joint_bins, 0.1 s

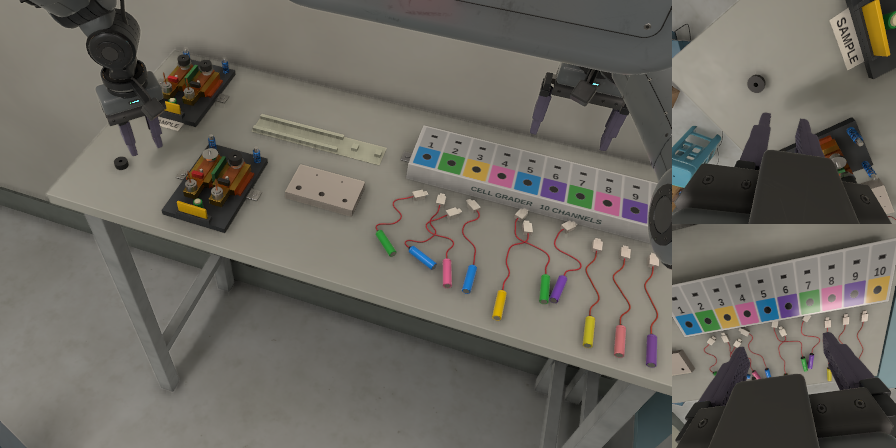R joints -9 2 -14 102 -4 -93 19, 367 -154 185, 0 0 -100, 0 -100 0, 94. L joints -18 56 -19 75 -44 -22 114, 221 529 65, 0 0 -100, 74 -67 0, 34. Torso joints 751. Base. Camera -435 -39 819, 61 20 -77, 33 -94 2

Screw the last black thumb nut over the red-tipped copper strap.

128 128 128 128 128 128 128 255 126 122 139 124 125 124 154 92 128 128 128 128
